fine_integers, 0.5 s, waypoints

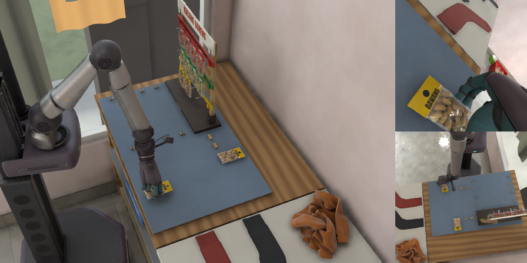R 405 -167 53, -15 -4 -99, 24 -97 0, 48, tips 15 14 125, 24 77 125, 7 76 125, -10 41 59, -22 41 53. Base. Camera 360 -1272 1501, 14 69 -72, 98 -18 1
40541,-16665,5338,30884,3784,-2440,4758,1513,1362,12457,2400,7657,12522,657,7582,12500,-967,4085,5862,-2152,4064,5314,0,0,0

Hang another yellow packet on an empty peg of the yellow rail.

45557,-3684,6850,31105,3545,2278,3291,1586,1967,12357,2367,7364,12434,648,7255,12436,-967,4173,5778,-2123,4067,5299,-8,-7,0
